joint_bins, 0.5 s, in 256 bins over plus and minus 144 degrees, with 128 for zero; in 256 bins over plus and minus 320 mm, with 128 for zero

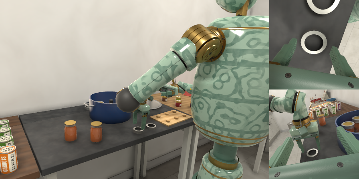R joints 26 19 -40 87 131 -62 112, 424 39 192, 2 100 -3, 100 -2 0, 90. L joints 34 39 -57 106 82 -111 -5, 377 201 42, 0 0 -100, -100 8 0, 70. Torso joints 439. Base. Camera -363 817 479, 77 -59 -25, -60 -80 6

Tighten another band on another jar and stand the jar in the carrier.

128 128 128 128 128 128 128 210 126 126 128 124 124 132 124 161 128 128 128 128
